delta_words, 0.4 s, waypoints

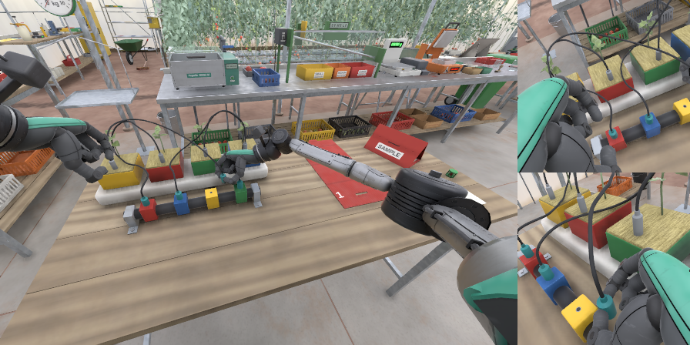R -105 404 444, -51 68 -53, -73 -1 69, 5, tips 18 33 106, 18 59 108, 6 46 63, -10 44 55, -22 42 50. L -281 238 294, 33 94 10, 29 1 -96, 18, tips 17 -24 107, 17 -69 108, 6 -44 74, -10 -40 66, -21 -39 59. Base. Head -16 35. Camera 1351, 1 64 77, 100 -2 0

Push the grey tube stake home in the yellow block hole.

R left 7 down 1 near 5 tipleft 1 close 5t502519490i504481489m500500500r500500500l500500500 L away 1 tipaway 0t500500500i499500500m500500500r500501499l500500500 B500500500
